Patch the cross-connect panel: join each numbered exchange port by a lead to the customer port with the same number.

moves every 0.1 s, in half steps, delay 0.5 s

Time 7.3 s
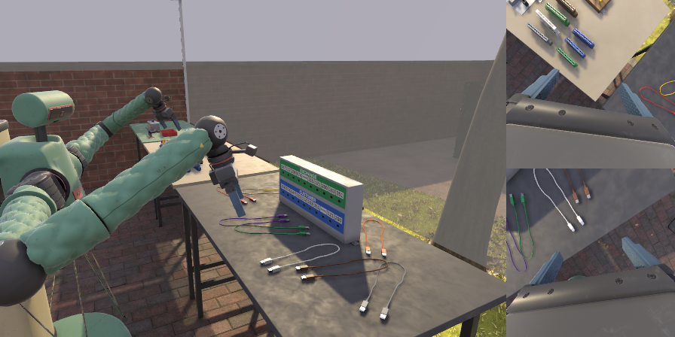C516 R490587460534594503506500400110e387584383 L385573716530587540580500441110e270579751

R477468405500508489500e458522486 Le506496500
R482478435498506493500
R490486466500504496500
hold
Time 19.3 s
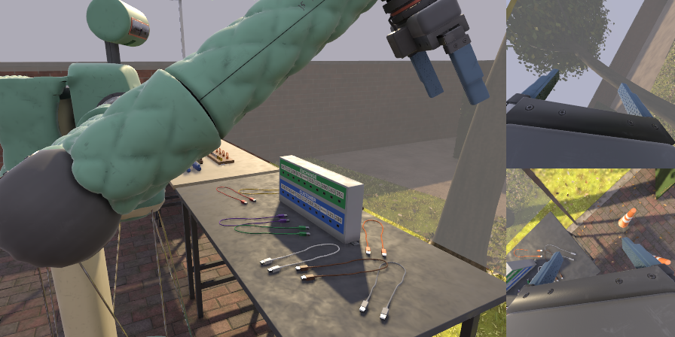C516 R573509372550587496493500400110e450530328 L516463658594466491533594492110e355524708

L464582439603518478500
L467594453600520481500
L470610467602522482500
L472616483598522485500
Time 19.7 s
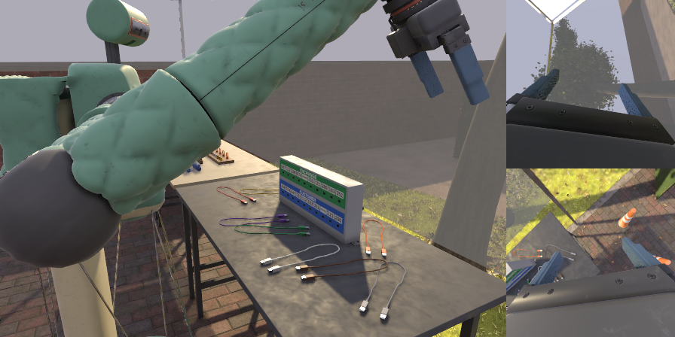C516 R573509372550587497493500400110e450530328 L508470637583474452553563557110e351525707

L475622499595522488500
L475620514594524492500
L476616527590526495500
L476606540585524497500
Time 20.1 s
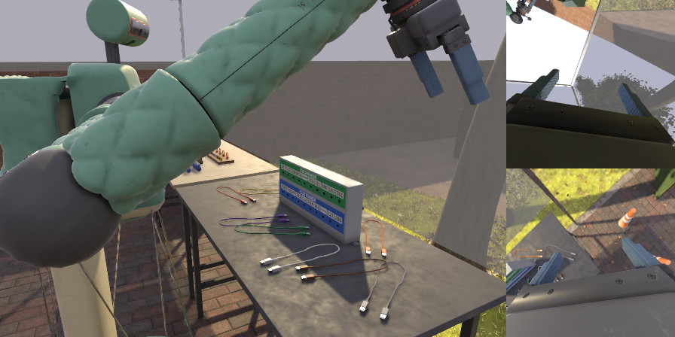C516 R573509372550587496493500400110e450530328 L503487627575503434566508575110e350525707

L476598551582524500500
L475586559578524503500
L474576565575522506500
L475562570570520508500
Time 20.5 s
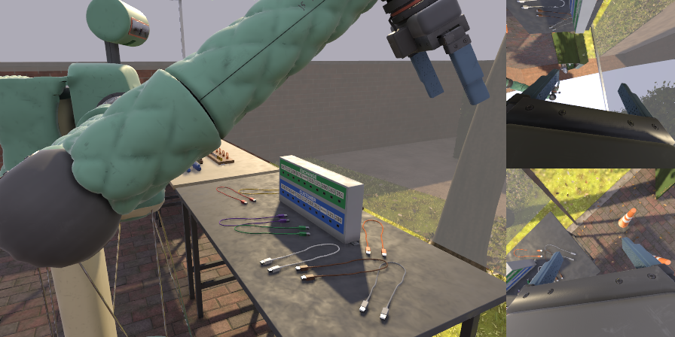C516 R573509372550587496493500400110e450530328 L498513627565543438575456549110e350526707

L477552570565518510500
L474542571560518513500
L476532568553516512500
L474524565551512513500
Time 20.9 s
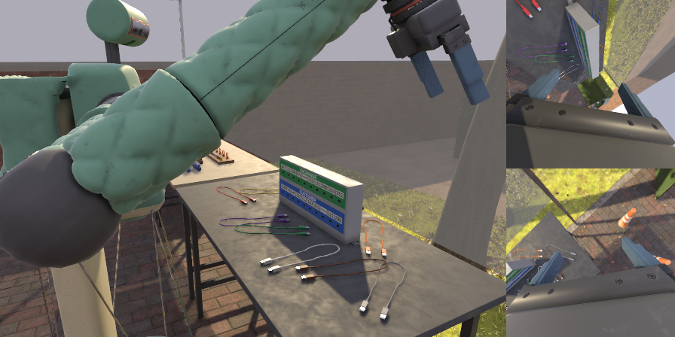C516 R573509372550587496493500400110e450530328 L494534638556574463580440502110e350526707

L475516559546510514500
L477510553540508513500
L479504548535508514500
L481502544532506512500
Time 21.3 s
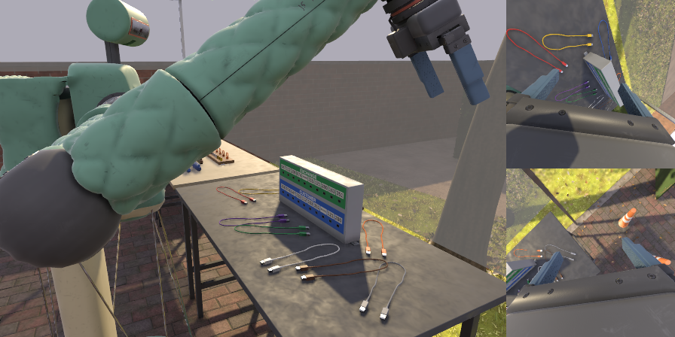C516 R573509372550587497493500400110e450530328 L489545653547588493582454465110e351526707

L483500538526504510500
L483498532522504511500
L485496526518502509500
L488496521515502506500
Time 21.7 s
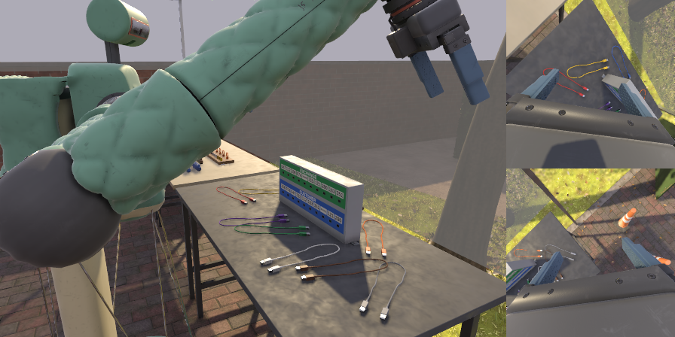C516 R573509372550587496493500400110e450530328 L484548665538590519582477447110e352526708

L490498513509502504500
L493498508506500502500
hold
hold
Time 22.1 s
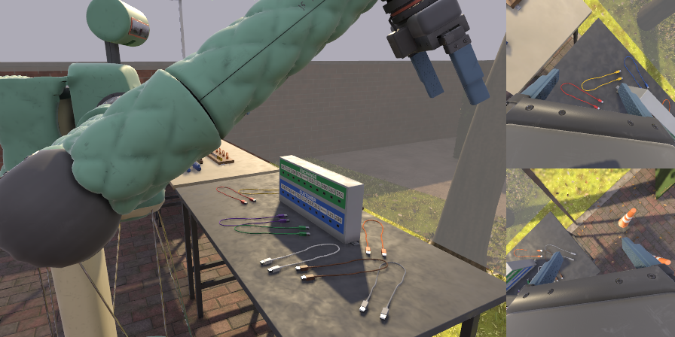C516 R573509372550587496493500400110e450530328 L481548674531588536581495441110e353527708

hold
hold
L496500505
L495500507
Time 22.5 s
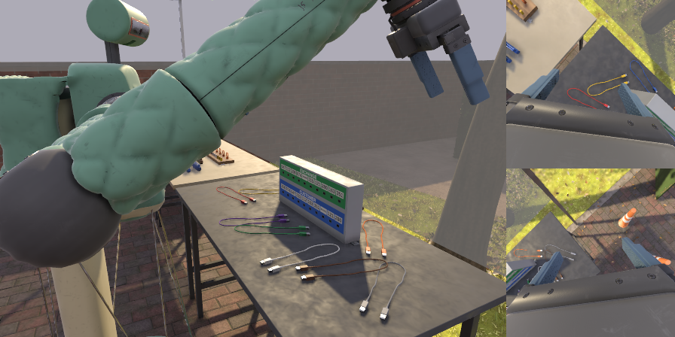C516 R573509372550587496493500400110e450530328 L480548675530587540581500441110e352527708

hold
hold
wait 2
R500496500499500497500
R506492500496498494500
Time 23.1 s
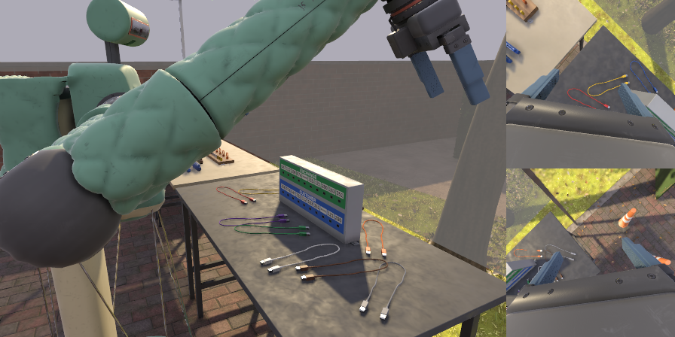C516 R573509372550587497493500400110e450530328 L480548676530587540581500441110e352527708

R510490502493496491500
R514486501492494488500
R521482502489494485500
R525478501484492481500
R530474501481490477500
R533468502478488474500
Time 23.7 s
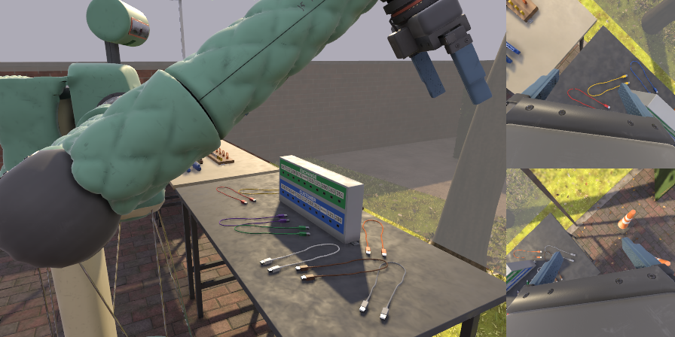C516 R574508372552586496493499400110e450530328 L480548676530587540581500441110e352527708

R535462505475488471500
R536456508472486467500
R537448510466484465500
R535442516463482464500
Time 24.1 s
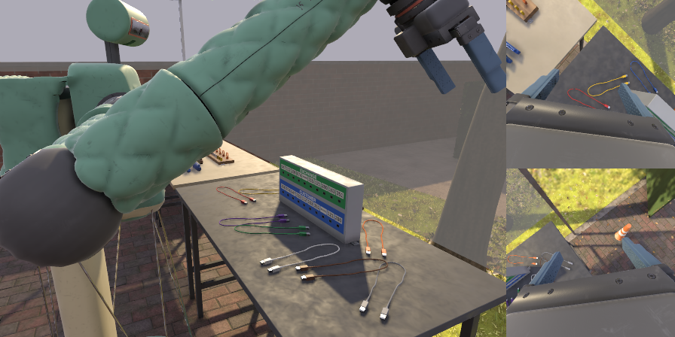C516 R579506372561579491498491400110e450530328 L480548676530587540581500441110e352527708

R532436521457480462500
R533438532455478461500
R534450544454478463500
R535470554456478465500
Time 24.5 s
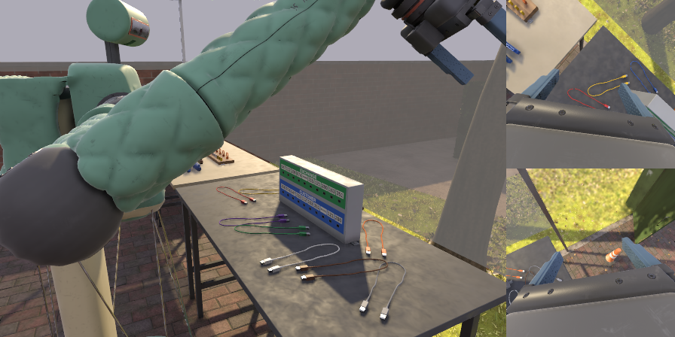C516 R587498372577562485503473404110e451530328 L480548676530587540581500441110e352527708

R534484567455474467500
R529490578455472467500
R522496592450470468500
R512506606449466467500
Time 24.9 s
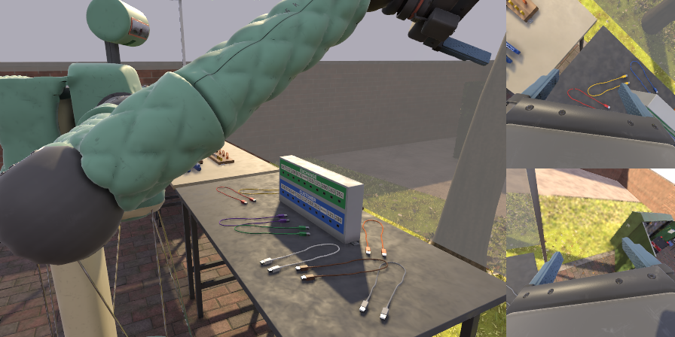C516 R595486377592534482505444417110e451529328 L480548676530587540581500441110e352527708

R503516613446462468500
R492528619444460467500
R477542629443458469500
R464558634441456470500e517508505 Le508498501
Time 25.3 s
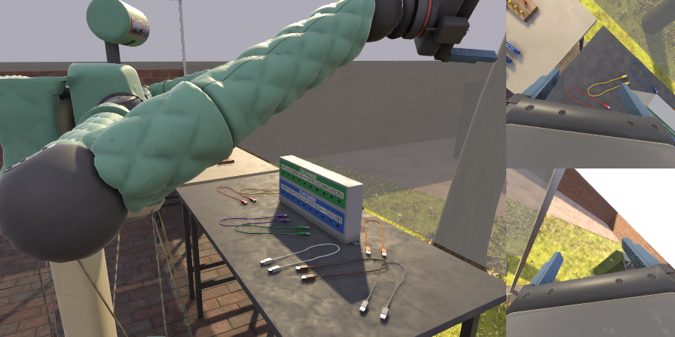C516 R603482390600507493501419441110e452529329 L480548676530587540581500441110e352527708

R452564634439454470500
R431554636429452457500
R416532626419456443500
R407512612415460432500
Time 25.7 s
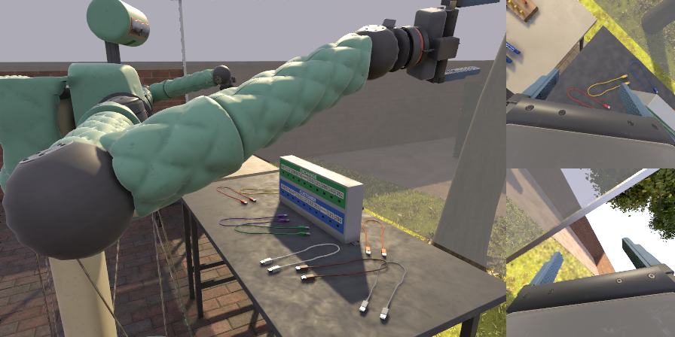C516 R604486414597486521491403476110e454529329 L480548676530587540581500441110e352527708

R404516596416462428500
R402530586416462424500
R408540569420462425500
R413556556420460425500
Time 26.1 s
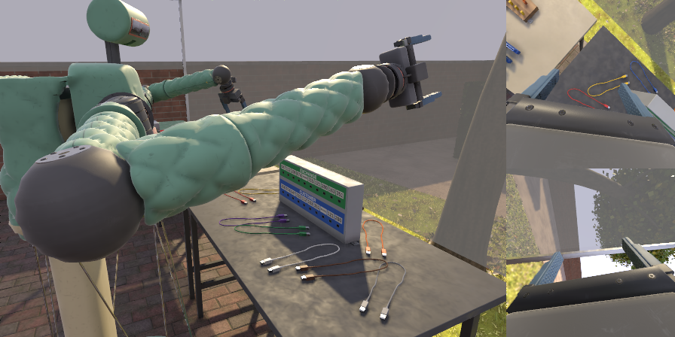C516 R595499442580482558468406515110e456530330 L480548676530587540581500441110e352526708

R424568539423460429500
R433576523423460429500
R443578508424460431500
R455578493428462437500
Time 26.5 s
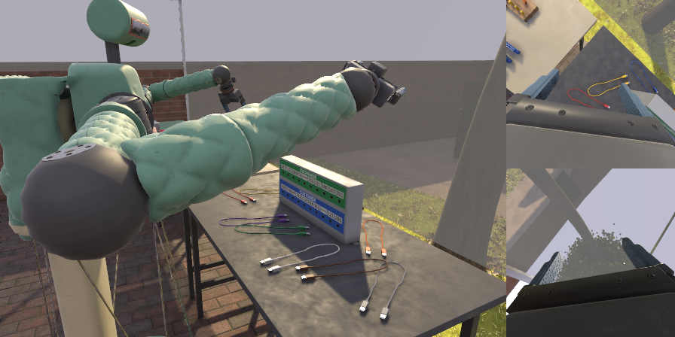C516 R575504463552493585422456544110e457529330 L480548676530587540581500441110e352526708

R467574481430464443500
R476570469432464448500
R484562459433464452500
R490556453433466457500
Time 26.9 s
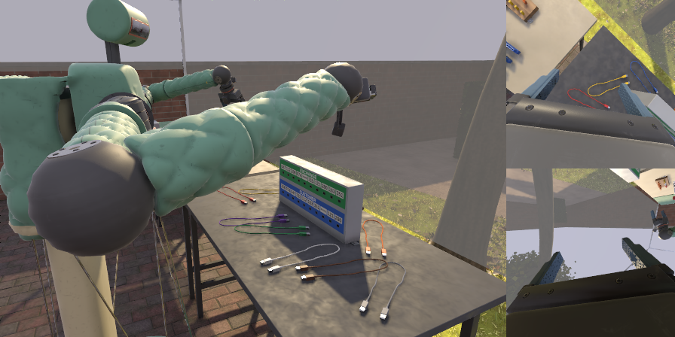C516 R559519472530525592407527523110e458529331 L480548676530587540581500441110e352526708

R496546449436470460500
R502534445440472466500
R505526444445474470500
R506518446446476472500
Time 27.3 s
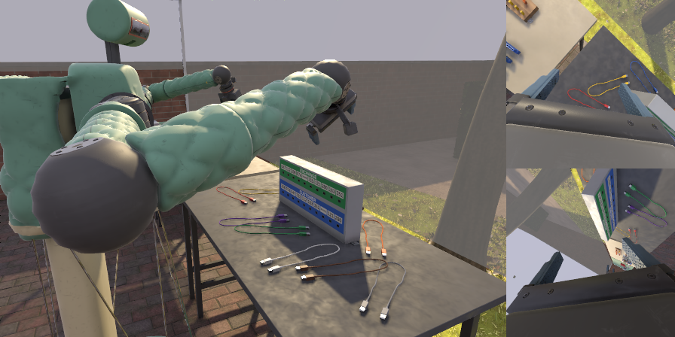C516 R552536469525558577428565474110e459528331 L480548676530587540581500441110e352526708

R508512447449480476500
R507504449454484480500
R508500452457486483500
R506496457462488487500
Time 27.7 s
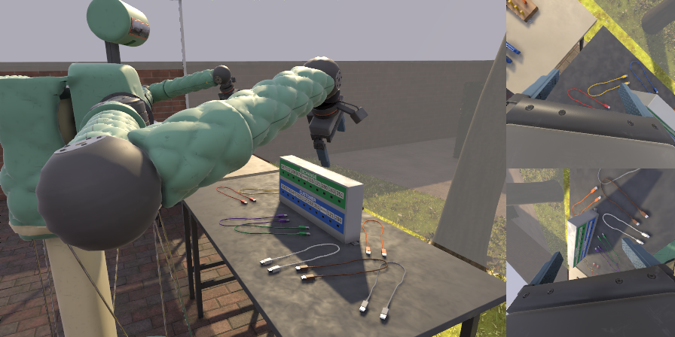C516 R552547456532582548462557427110e460528331 L480548676530587540581500441110e352526708

R504494463468490489500
R502492467471492491500
R503492471475494492500
R501492477481496495500
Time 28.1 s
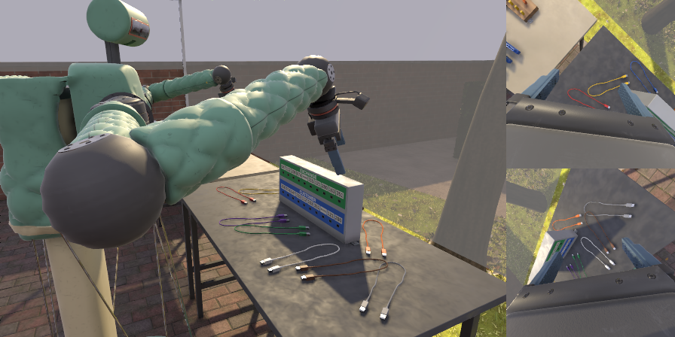C516 R554550447540588525481534408110e461527332 L480548676530587540581500441110e352526708

R500492483487496495500
R500494489491498496500
R498496493
R499496497498500499500
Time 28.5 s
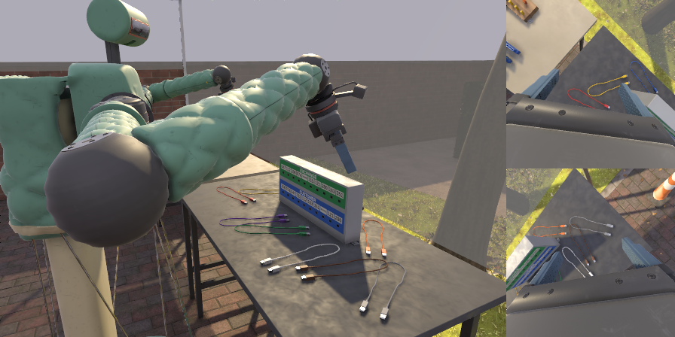C516 R555549438547588504491509401110e462527332 L480548676530587540581500441110e352526708

hold
hold
hold
hold
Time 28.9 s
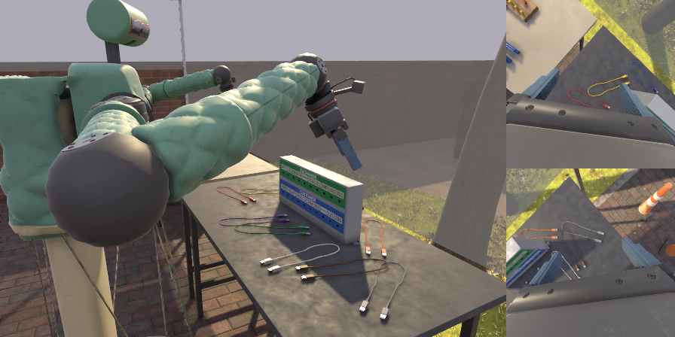C516 R556548435550587498494501400110e462527332 L480548676530587540581500441110e352526708

R496498499
hold
R497498497
hold
R498498499
hold
L504506495500502500460
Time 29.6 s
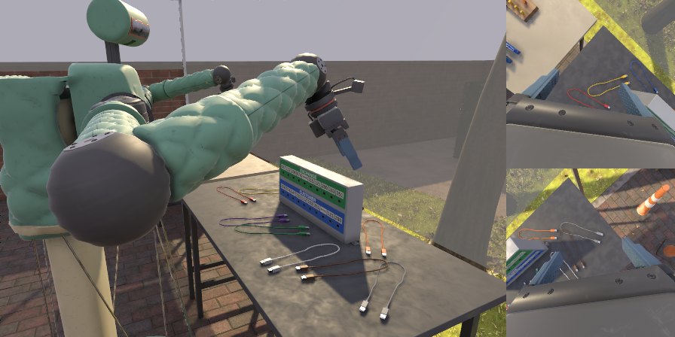C516 R556548434550587497494500400110e462527332 L480548676530587540581500441110e352526708

L518526488502510501460
L537552478503520499460
L554576467503528497460
L565592461504532495460
L571602457502536494476
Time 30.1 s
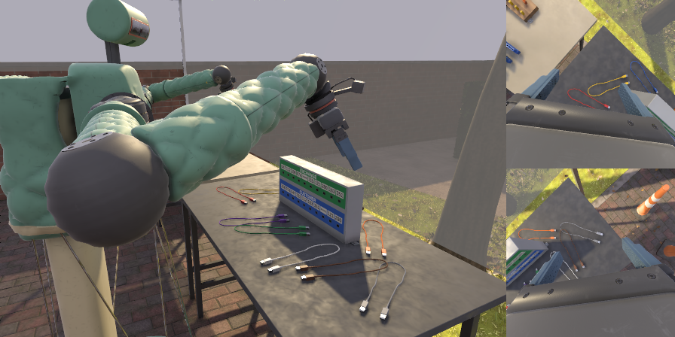C516 R556548434550587497494500400110e462527332 L480549676530587540581500441110e352526708

L573606456502538494500
L571602457502538494500
L571604455502538494500
L570604454502538494500
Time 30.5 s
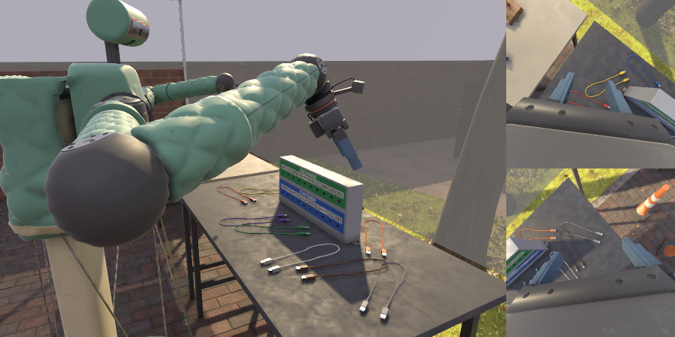C516 R556548434550587497494500400110e462527332 L487559672535586537572500431048e356528709

L572604453502538494500
L572604453500538494500
L572606453500538494500
L569602456500538494500
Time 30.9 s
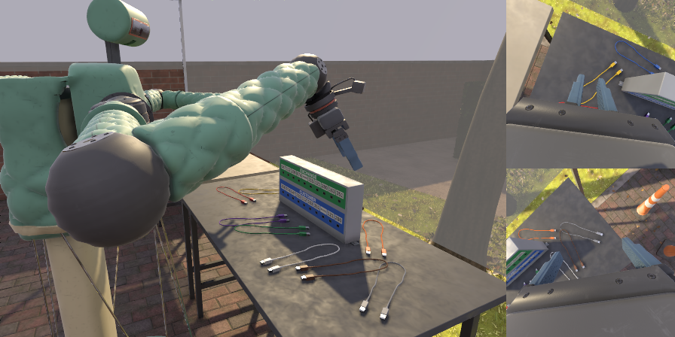C516 R556548434550587497494500400110e462527332 L503582663546584528552500414024e368532710

L569602456500538494500
L561596459500532494500e577544485
L551588464500526496500e570538485
L532570474501516498500
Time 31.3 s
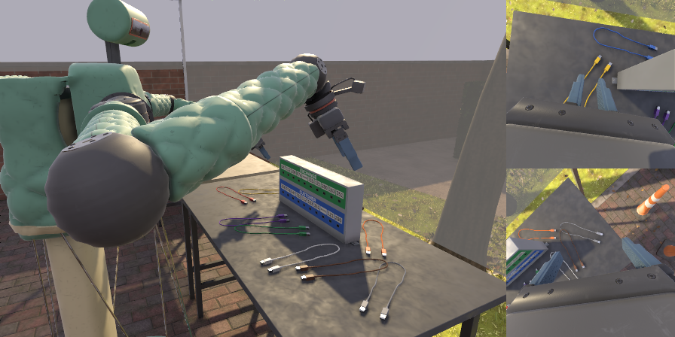C516 R556548434550587497494500400110e462527332 L519604653555582515526500403024e382540710

L517548485501508498500
L505522493
hold
hold
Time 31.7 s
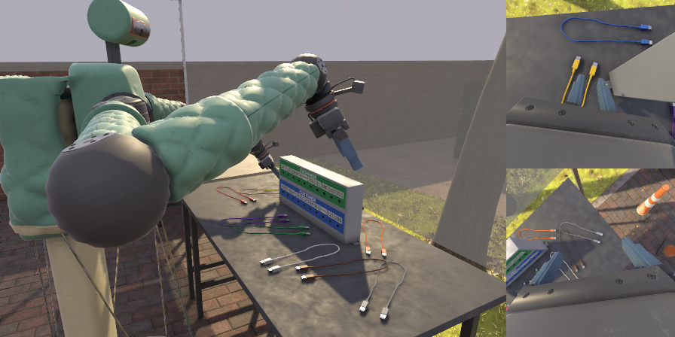C516 R556548434550587497494500400110e462527332 L533627643560580500500500400024e397549708

hold
hold
hold
hold
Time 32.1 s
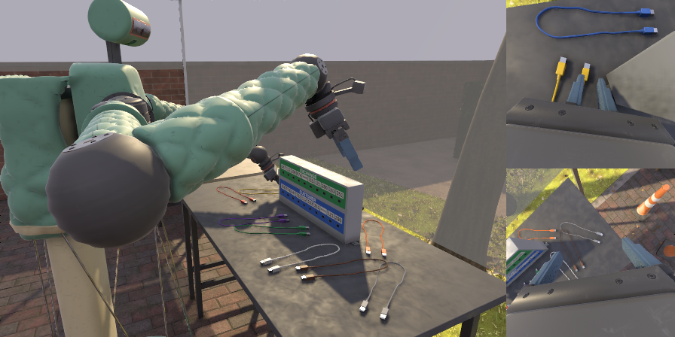C516 R556548434550587497494500400110e461527332 L538638640561579496492501400024e403554706

L500496500
hold
hold
L497498501
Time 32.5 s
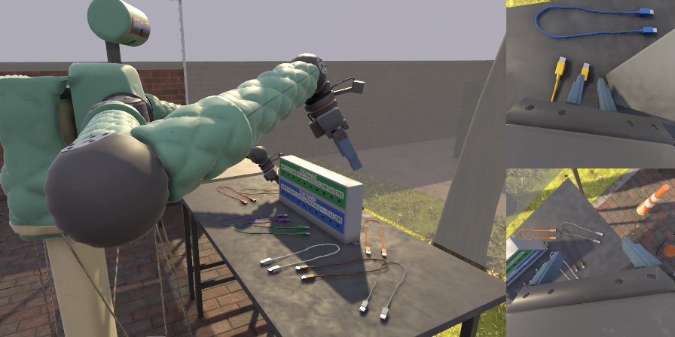C516 R556548434550587497494500400110e461527332 L538638639561579496492500400024e403554706

hold
L509506510498502499500
L523516518498506499500
L523526518
L511530511
L502522505
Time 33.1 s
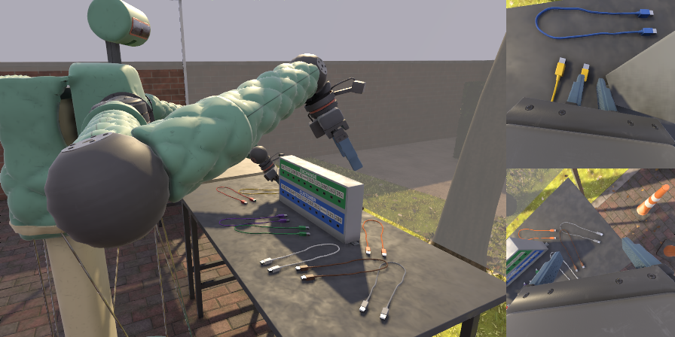C516 R556548434550587497494500400110e461527332 L539638639561579496492500400024e404554706

hold
hold
hold
L498498499500500500476
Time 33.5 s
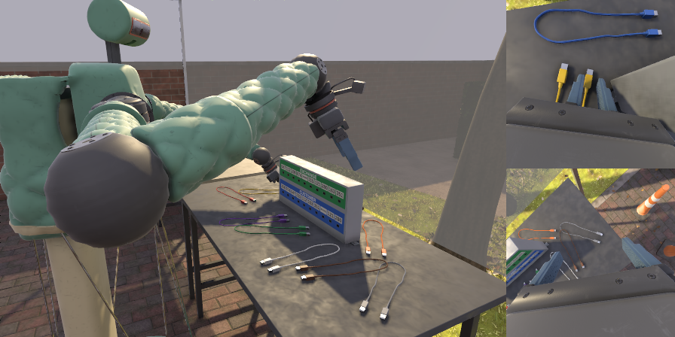C516 R556548434550587497494500400110e462527332 L543643642561579493489500401024e406556705

hold
hold
L497498501
hold
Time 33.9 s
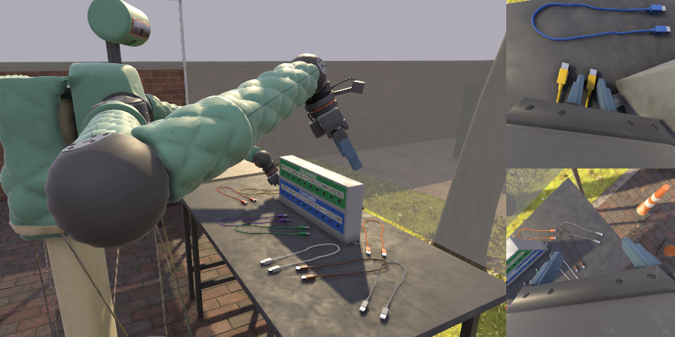C516 R556548434550587497494500400110e461527332 L543644643561579493489500401024e406557705

hold
L486474499
L470452495500496500500
L445440483500488500500
L421440467500484500500
L408438455501480498500e458484509
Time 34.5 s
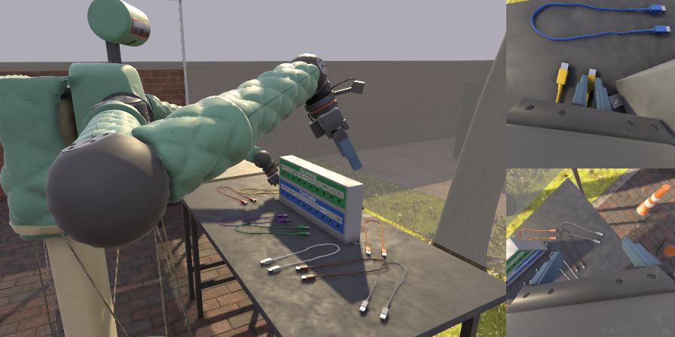C516 R556548434550587497494500400110e461527332 L543645642561579493489500401013e406557705

L409440447500478500500
L424442436500478500500
L439438425500478500500
L459438413499478502500
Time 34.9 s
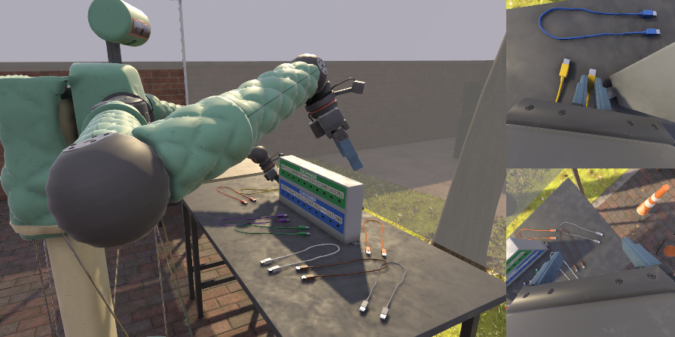C516 R556548434550587497494500400110e461527332 L535635640561579497495500400013e398553707

L479446406499476502500
L498484413500472500500e618540469
L509524428500470500500
L518562466500474500500
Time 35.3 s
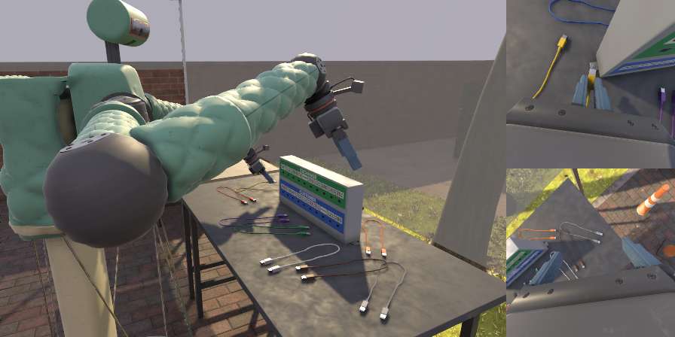C516 R556548434550587497494500400110e461527332 L519624629562578505509500400013e393551708

L520582497500482500500
L524570516500490500500
L524544516500494500500
L515522510
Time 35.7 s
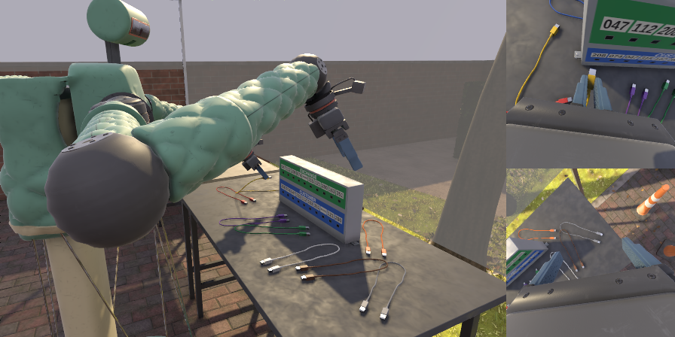C516 R556548434550587497494500400110e462527332 L514615611559579516527500404013e410557704

hold
hold
hold
L516496508
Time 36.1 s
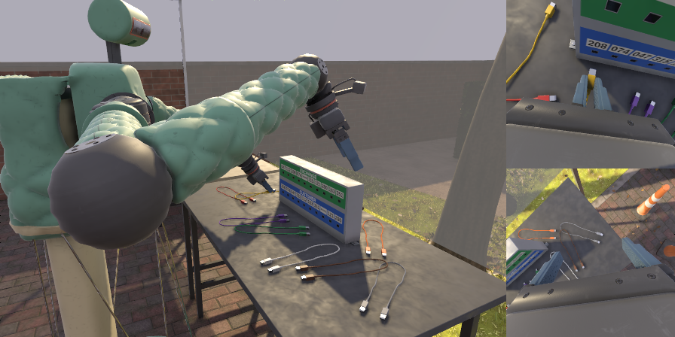C516 R556548434550587497494500400110e462527332 L519629608556579525541500409013e420567699

L529496514
L522496511
hold
hold
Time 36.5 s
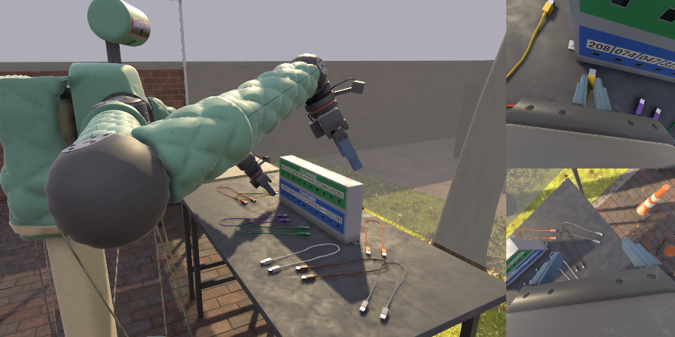C516 R556548434550587497494500400110e461527332 L521632608556579526542500409013e421568698

hold
hold
L507498505499500502500
L515498510
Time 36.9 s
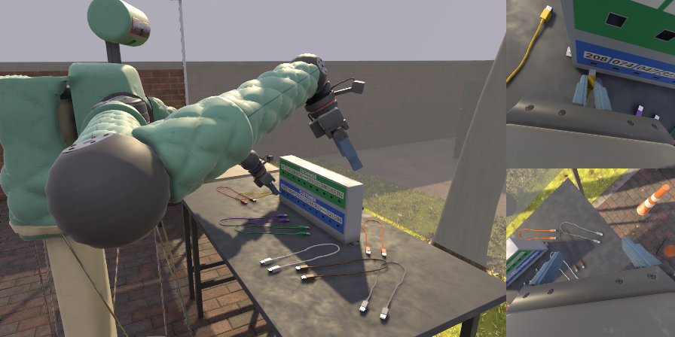C516 R556548434550587497494500400110e462527332 L525632610556579526542500409013e423568698

L517498511
L514498508
L514498508
L516498508
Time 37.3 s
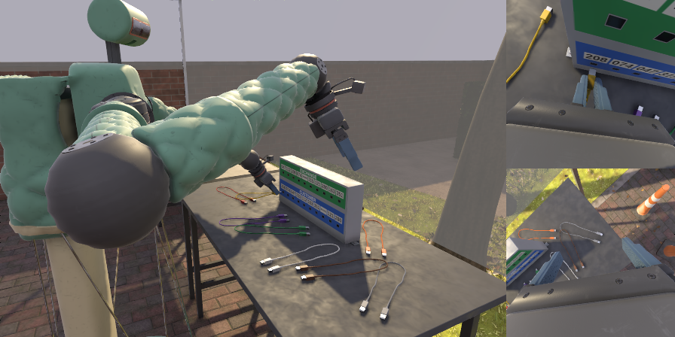C516 R556548434550587497494500400110e462527332 L525632610556579526542500409013e423568698

L515498510
L517498511
L515498510
hold
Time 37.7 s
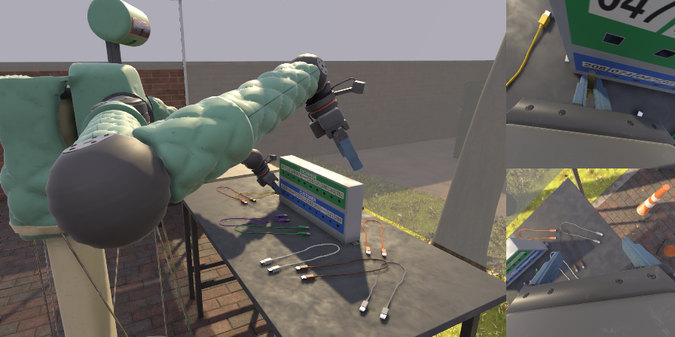C516 R556548434550587497494500400110e462527332 L529632612555580525542500409013e424567698

hold
L510498508
L504498506
L501498503
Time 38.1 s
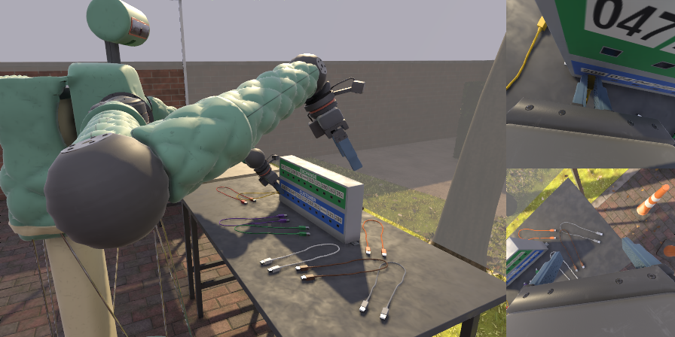C516 R556548434550587497494500400110e462527332 L530632613554580525542500409013e424567697

L497498501
L496498500
hold
hold
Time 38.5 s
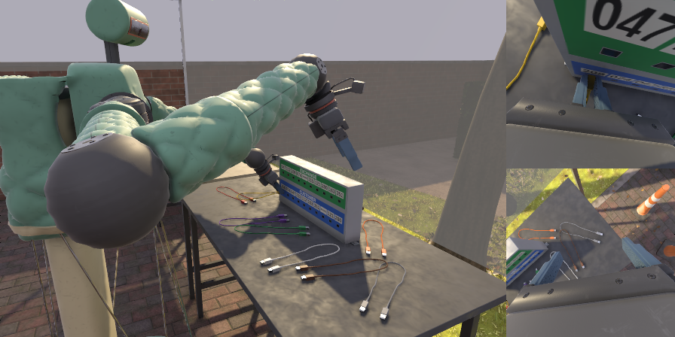C516 R556548434550587497494500400110e462527332 L530632613554581525542500409013e425567697

L496498500500500500511
hold
hold
hold
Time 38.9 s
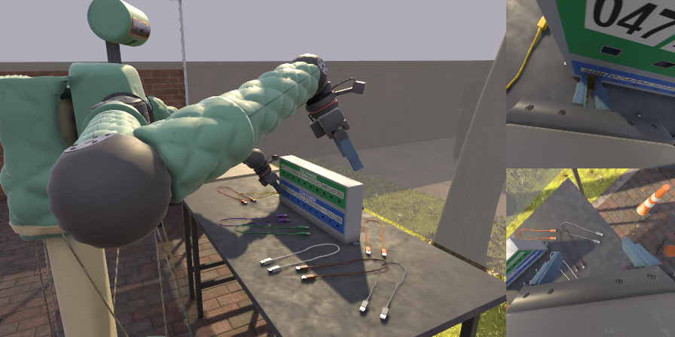C516 R556549434550587497494500400110e462527332 L530632613555580525542500409013e424567697

hold
hold
L487472495
L474444490499500502500
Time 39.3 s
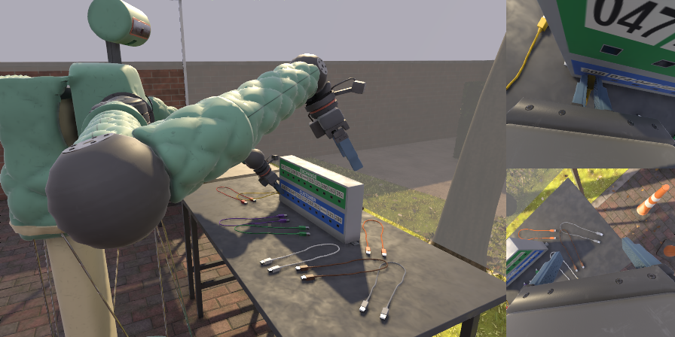C516 R556548434550587497494500400110e462527332 L530632613555580525542500409023e424567698

L474414490496502505500
L480394492495502507500e506448511
L488382497496502509500
L496376500495504513500
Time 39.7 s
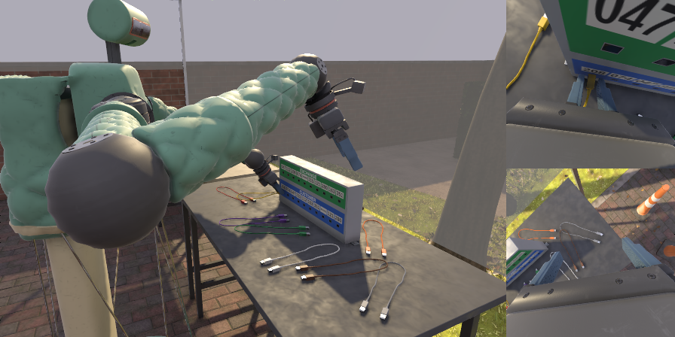C516 R556548434550587497494500400110e462527332 L530632612555580525542500409024e424567697

L503378508494504515500
L513382522494504515500
L532404549493504517500
L548432575491504518500
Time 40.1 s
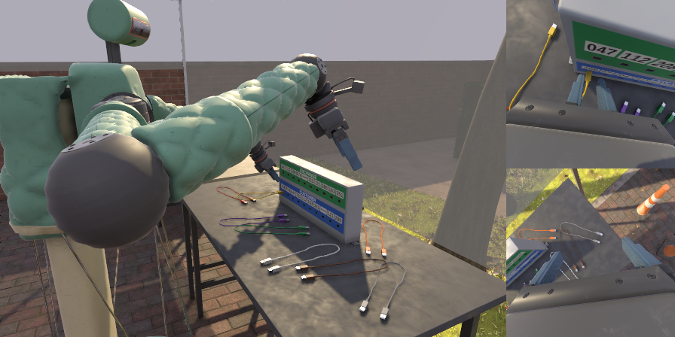C516 R556548434550587497494500400110e461527332 L525613610552582523541500409024e423560700

L561470591492504516500
L565496597494504515500
L567516597495504513500
L569528598495504513500
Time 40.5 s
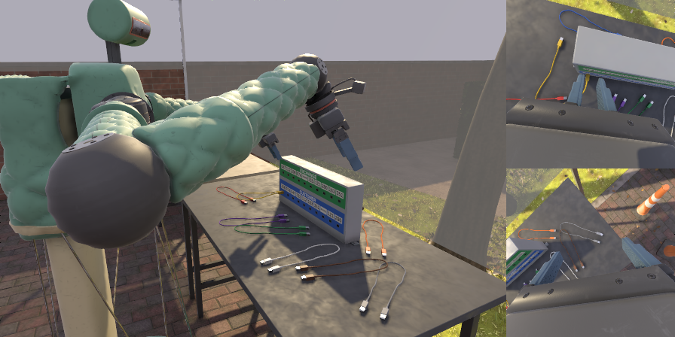C516 R556549434550587497494500400110e462527332 L527588613544588518538500407024e425547702

L567536597496504511500e525506491
L566538595497504512500
L564544594497504512500
L559554590497504512500
